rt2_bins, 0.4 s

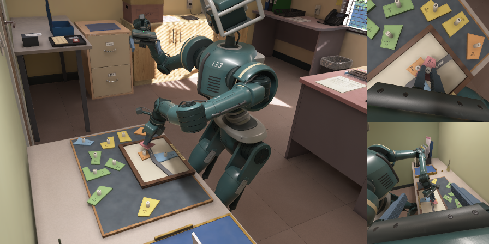R 296 -256 434, 21 91 -35, 97 -17 15, 110. L 373 -55 87, 22 -31 -92, -80 -60 1, 14. Base. Camera 787 1065 838, -41 -78 -48, -89 45 4

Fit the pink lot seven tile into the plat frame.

0 128 128 128 128 128 128 0 101 98 126 129 130 71 238 128 128 128
